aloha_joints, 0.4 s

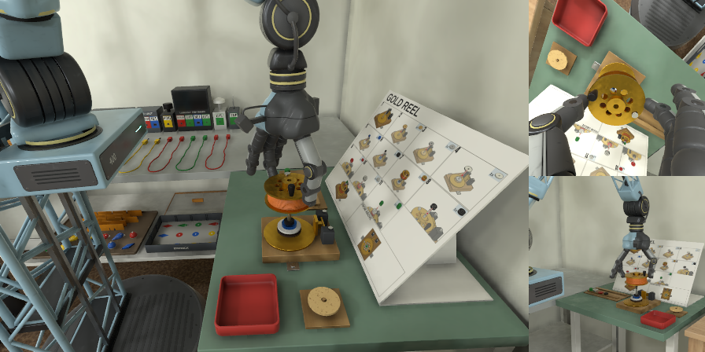R joints 47 22 30 125 -19 36 -118, 540 -178 152, 1 0 -100, -42 91 -1, 93, tips 0 -60 176, 30 98 175, 0 56 178, -30 98 175. Torso joints 485. Camera 444 -643 420, 9 88 -47, 99 -12 -4
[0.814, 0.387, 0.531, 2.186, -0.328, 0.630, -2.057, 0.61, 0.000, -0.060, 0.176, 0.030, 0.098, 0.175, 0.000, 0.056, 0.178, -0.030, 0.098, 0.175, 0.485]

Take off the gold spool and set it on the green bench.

[0.779, 0.349, 0.593, 2.229, -0.331, 0.642, -2.112, 0.51, 0.000, -0.049, 0.176, 0.030, 0.098, 0.176, 0.000, 0.037, 0.177, -0.030, 0.095, 0.176, 0.485]
